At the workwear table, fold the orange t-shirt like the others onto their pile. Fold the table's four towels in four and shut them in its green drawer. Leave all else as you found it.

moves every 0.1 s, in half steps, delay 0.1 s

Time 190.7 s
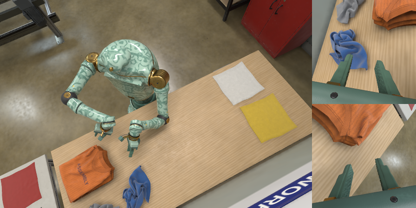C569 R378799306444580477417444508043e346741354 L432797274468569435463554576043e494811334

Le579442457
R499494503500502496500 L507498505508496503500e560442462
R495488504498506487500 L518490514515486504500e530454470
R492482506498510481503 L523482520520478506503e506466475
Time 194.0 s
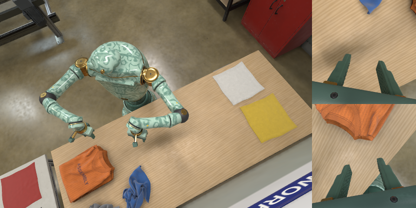C569 R368782299496598483403500523049e309739345 L450782295496598480403500522049e514757330

B526447556
B527444559
B528442561
B528442562
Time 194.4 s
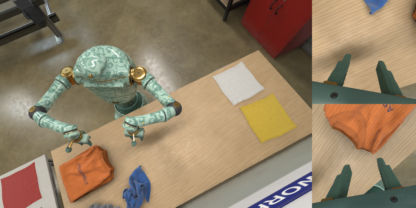C569 R364782285499599483400500506049e298739320 L446782295499598479400500505049e503757341

B528441563
B528442561
B527443560
B526445558
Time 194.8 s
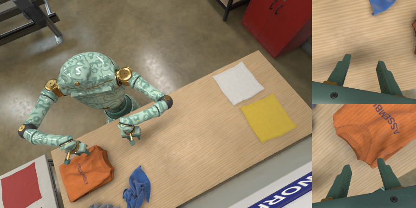C569 R364781270502598483401500487049e292739292 L442781296503598479401500487049e489757351

B525449554
B523452551
B520457546
B518462540
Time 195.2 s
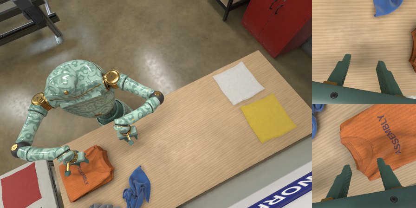C569 R365782257505599484404500471049e291739268 L438782295506598480404500471049e477757357

B515467534
B512473529
B509479522
B506486514
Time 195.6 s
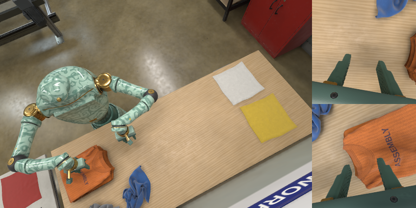C569 R367782250507599484408500462049e292739255 L436782294508598481408500462049e469757359

B503494507
hold
hold
hold
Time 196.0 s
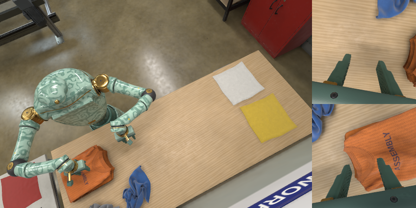C569 R368782248507598484408500460049e293739253 L436782294508598481408500460049e468757360

hold
R481522502503500501496 L502522481503490501500
R464546508503498501491 L505546464504480503500
R457558507505498502500 L502556454504474505500
